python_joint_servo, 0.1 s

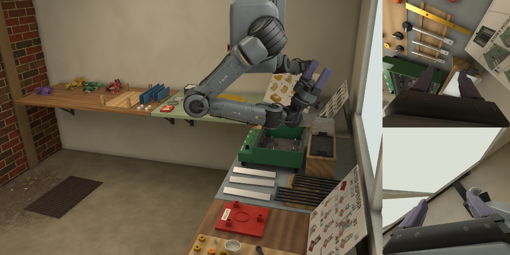R joints -53 -1 -4 136 -12 70 -3, 233 -201 632, 45 2 89, -19 98 7, 94. L joints 26 30 61 43 -44 -97 -114, 372 655 229, -3 -26 -97, 100 -8 -1, 60. Torso joints 786. Base. Camera -90 -1491 932, -11 92 -38, 99 10 -5
right.servo_j([-0.927, -0.019, -0.077, 2.374, -0.207, 1.220, -0.054])
right.gripper.move(0.094)
left.servo_j([0.460, 0.522, 1.073, 0.749, -0.773, -1.696, -1.987])
left.gripper.move(0.060)
torso.move(0.786)
base.move(0.000, 0.000, 0.000)

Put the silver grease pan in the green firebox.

right.servo_j([-0.927, -0.020, -0.078, 2.373, -0.207, 1.221, -0.054])
left.servo_j([0.459, 0.520, 1.076, 0.751, -0.774, -1.696, -1.987])
base.move(0.001, 0.006, -0.076)
